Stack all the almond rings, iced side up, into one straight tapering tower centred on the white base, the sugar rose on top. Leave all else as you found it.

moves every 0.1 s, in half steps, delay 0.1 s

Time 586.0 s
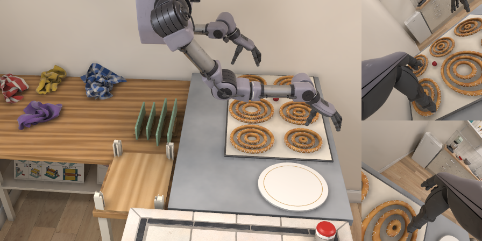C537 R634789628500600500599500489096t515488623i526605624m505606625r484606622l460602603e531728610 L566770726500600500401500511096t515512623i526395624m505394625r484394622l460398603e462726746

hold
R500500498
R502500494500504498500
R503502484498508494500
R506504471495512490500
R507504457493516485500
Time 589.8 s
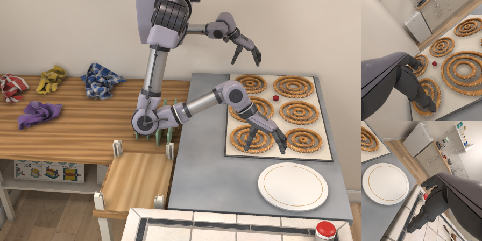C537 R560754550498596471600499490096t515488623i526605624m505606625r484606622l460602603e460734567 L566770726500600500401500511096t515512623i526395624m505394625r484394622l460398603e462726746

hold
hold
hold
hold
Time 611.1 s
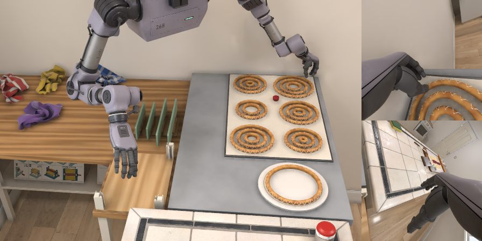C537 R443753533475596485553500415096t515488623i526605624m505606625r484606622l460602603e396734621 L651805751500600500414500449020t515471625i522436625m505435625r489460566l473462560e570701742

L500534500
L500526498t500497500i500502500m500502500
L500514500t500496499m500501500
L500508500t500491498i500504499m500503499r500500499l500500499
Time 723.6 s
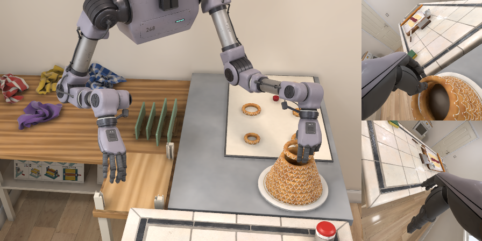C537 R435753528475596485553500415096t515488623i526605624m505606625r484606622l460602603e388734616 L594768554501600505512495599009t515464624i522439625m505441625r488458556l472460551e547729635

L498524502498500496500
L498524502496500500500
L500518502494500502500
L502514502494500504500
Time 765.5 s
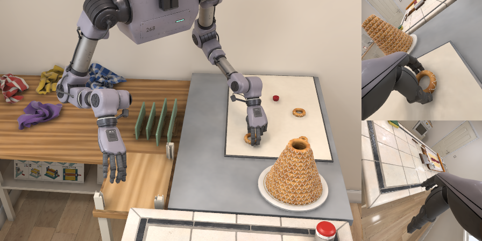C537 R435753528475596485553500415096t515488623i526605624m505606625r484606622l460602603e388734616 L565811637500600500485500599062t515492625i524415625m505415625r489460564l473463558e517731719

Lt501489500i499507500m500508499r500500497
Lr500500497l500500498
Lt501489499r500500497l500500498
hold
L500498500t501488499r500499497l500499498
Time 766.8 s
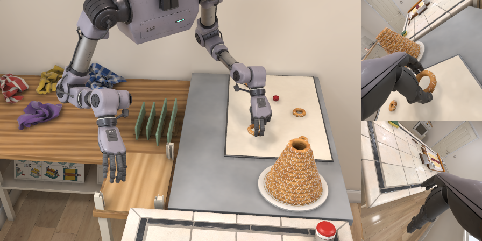C537 R435753528475596485553500415096t515488623i526605624m505606625r484606622l460602603e388734616 L568793630500600500486500599060t515492624i524417625m505417625r488458556l472461551e521730719

L529426430500504500500
L529426430
L531428431500504500500
L531428429500504500500
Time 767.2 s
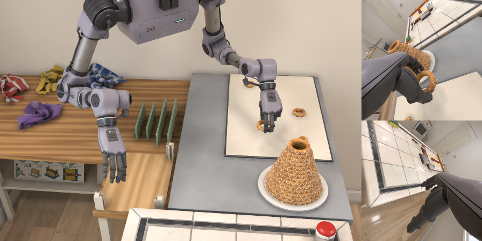C537 R435753528475596485553500415096t515488623i526605624m505606625r484606622l460602603e388734616 L575775613501600500489500599060t515492624i524417625m505417625r488457556l472460551e531738701

L532428423500504500500
L532436421500504502500
L536448417500504502500
L539458411500504500500
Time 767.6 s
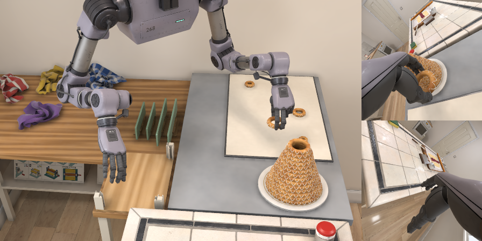C537 R435753528475596484553500415096t515488623i526605624m505606625r484606622l460602603e388734616 L581762598500600500492500600060t515492624i524417625m505417625r488457556l472460551e538741685

L539474407500506498500
L539486407500506498500
L537492411500504500500
L532498425498504500500
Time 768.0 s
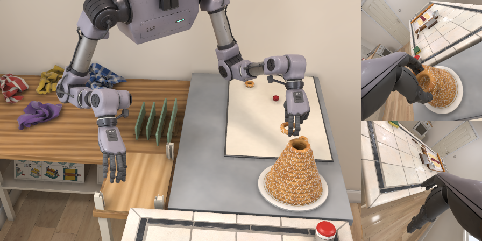C537 R435753528475596484553500415096t515488623i526605624m505606625r484606622l460602603e388734616 L591755576500600501496499600060t515492624i524417625m505417625r488457556l472460551e545737654

L522502448
L514502471
L505502488500500498500
hold
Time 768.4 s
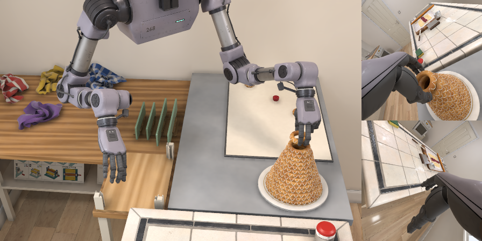C537 R435753528475596485553500415096t515488623i526605624m505606625r484606622l460602603e388734616 L595755566500600500498500600060t515492624i524417625m505417625r488457556l472460551e547734647

hold
hold
L500506500
L500514500498500500500
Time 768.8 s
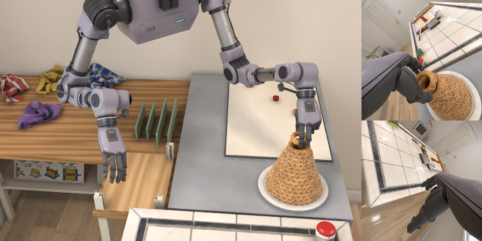C537 R435753528475596485553500415096t515488623i526605624m505606625r484606622l460602603e388734616 L595755566500600500498500600060t515492624i524417625m505417625r488457556l472460551e547734647

L498520500
L498522502
L500518500
L500514500t500491500i500504500m500504500
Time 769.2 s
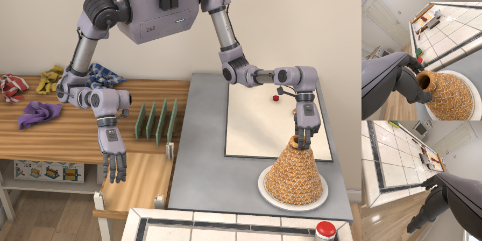C537 R435753528475596485553500415096t515488623i526605624m505606625r484606622l460602603e388734616 L595760566500600499498501600060t515492624i524417625m505417625r488457556l472460551e546735648

Lt500497500i500501500m500501500
Lt500501500i500499500m500499500
hold
Lt500501500i500499500m500499500
Li500499500m500499500
Lt500502500i500497500m500497500
Lt500506500i501494500m500492500r500501503l500501502
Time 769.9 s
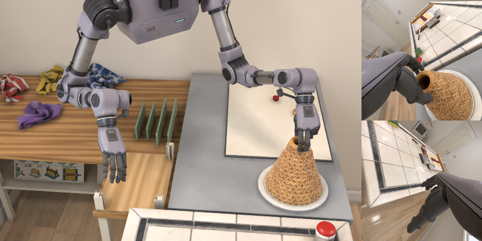C537 R435753528475596485553500415096t515488623i526605624m505606625r484606622l460602603e388734616 L595761566500600499498501600065t515494624i524414625m505415625r488457556l472460551e546735648

Lt500508500i501492500m500491500r500502506l500501504
Lt500505500m500494500r500503507l500501505
Lr500501506l500501505
Lt500499500r500500504l500501504
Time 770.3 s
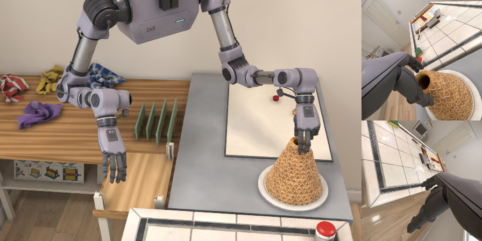C537 R435753528475596485553500415096t515488623i526605624m505606625r484606622l460602603e388734616 L595761566500600499498501600080t515501624i525406625m505406625r489460562l473461555e546735648

Ll500501504
hold
Lr500500501
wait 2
L500488500
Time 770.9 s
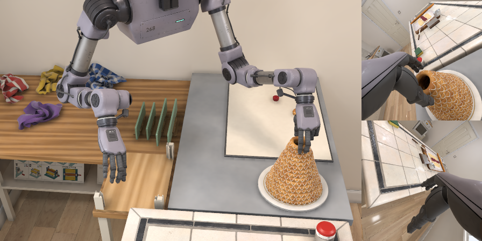C537 R435753528475596485553500415096t515488623i526605624m505606625r484606622l460602603e388734616 L595761566500600499498501600079t515500624i525406625m505406625r489460566l473462560e546735648

L500474502t500498500i500502500m500502500
L505462508500496500500i500501500m500501500
L506460520502492500500t500493501i500503501m500503500r500500499l500500499
L511472541502484502500t500498500i500502500m500502500r500501500l500501500
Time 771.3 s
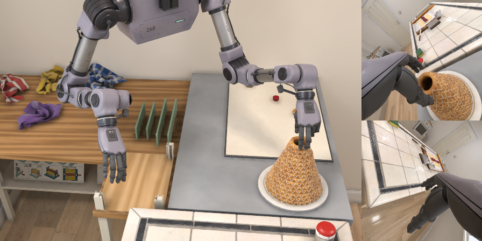C537 R435753528475596485553500415096t515488623i526605624m505606625r484606622l460602603e388734616 L595755567500600499496501600076t515499624i525407625m505407625r489460566l473462560e547734648

L515488563500476502500t500496500l500500499
L520500581500470500500t500502500i500498500r500500501l500500501
L523506588500466500500t500501500i500499500
L523512588500466500500t500502500i500501500
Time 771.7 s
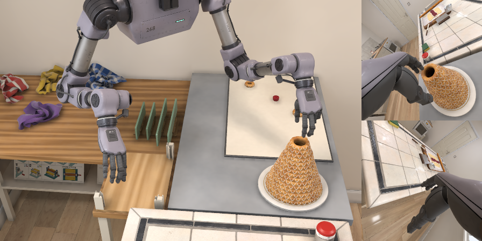C537 R435753528475596485553500415096t515488623i526605624m505606625r484606622l460602603e388734616 L599752581500600500477500597073t515496625i525408626m505409625r489460566l473462559e550737665

L523520592500466500500
L523528592500464500500
L525536592500464500500
L525542592500466500500
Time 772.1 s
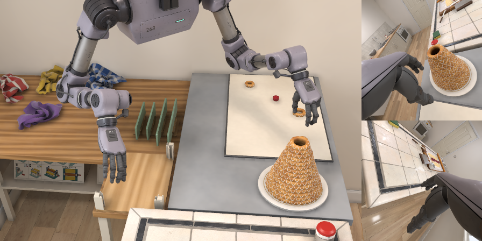C537 R435753528475596485553500415096t515488623i526605624m505606625r484606622l460602603e388734616 L603756598500600499455501589073t515497625i524410626m505409625r489460567l473462560e552737684

L523546590500466500500
L523548592500464500500
L523548592500464500500
L525548592502464500500
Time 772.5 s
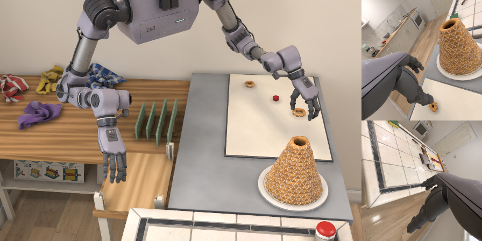C537 R435753528475596485553500415096t515488623i526605624m505606625r484606622l460602603e388734616 L609767621500600499431501572073t515497625i524410626m505409625r489460567l473462560e555726714

L525550592502464500500
L523548588500466500500
L523548590500464500500
L523548590500464500500
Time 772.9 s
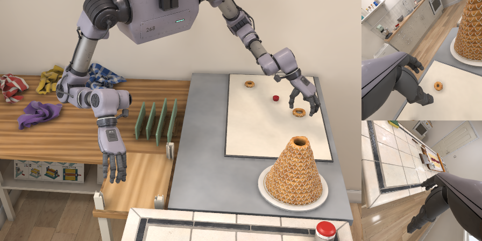C537 R435753528475596485553500415096t515488623i526605624m505606625r484606622l460602603e388734616 L615777641500600500414500552073t515497625i524410626m505409625r489460567l473462560e556715727

L523548590500464500500
L525548594500464500500
L525548592500464500500
L523548590500464500500
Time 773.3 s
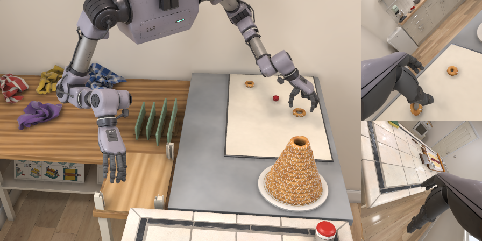C537 R435753528475596485553500415096t515488623i526605624m505606625r484606622l460602603e388734616 L619787659500600500405500530073t515497625i524410626m505409625r489460567l473462560e557710733

L521546587500466500500
L520546579500470500500
L517540563500476500500
L511532537500486498500
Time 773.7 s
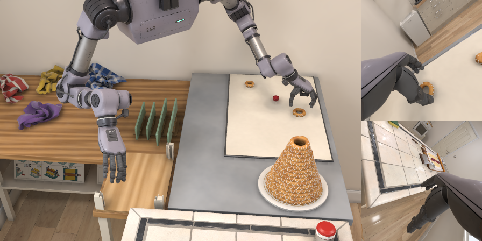C537 R435753528475596485553500415096t515488623i526605624m505606625r484606622l460602603e388734616 L624797678499600499400499505073t515497625i524410626m505409625r489460567l473462560e555708735

L505524518502492498500
L500514504
hold
hold
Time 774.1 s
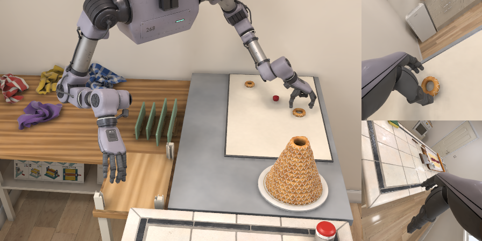C537 R435753528475596485553500415096t515488623i526605624m505606625r484606622l460602603e388734616 L626803683500600500400500498073t515497625i524410626m505409625r489460567l473462560e553712734

hold
L498510500
L498520500
L498528498500502502500
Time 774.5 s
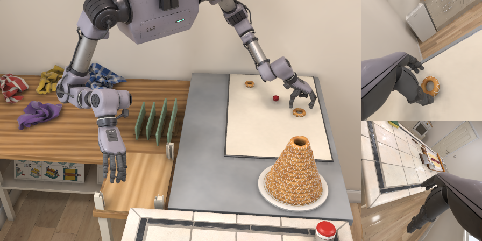C537 R435753528475596485553500415096t515488623i526605624m505606625r484606622l460602603e388734616 L626803683500600500400500498073t515497625i524410626m505409625r489460567l473462560e552712733

L498528498
L500526500500500500500
L500522500
L500512500
